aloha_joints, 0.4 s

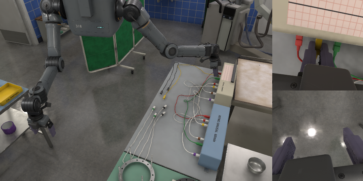R joints 29 -5 -10 67 3 -96 8, 584 -151 101, 0 0 -100, 0 -100 0, 94. L joints -5 35 129 52 14 -72 -62, -175 819 52, 8 29 -96, 97 -24 1, 11. Torso joints 592. Base. Camera 1197 502 996, -75 -16 -65, -19 98 -3
[-0.085, 0.617, 2.254, 0.911, 0.241, -1.253, -1.078, 0.12, 0.498, -0.085, -0.168, 1.171, 0.056, -1.676, 0.132, 1.00, 0.592, 0.000, 0.000, 0.000]

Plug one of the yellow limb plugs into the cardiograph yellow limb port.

[-0.099, 0.663, 2.272, 0.837, 0.220, -1.203, -1.065, 0.00, 0.501, -0.089, -0.169, 1.167, 0.057, -1.674, 0.134, 1.00, 0.591, 0.000, 0.000, -0.001]
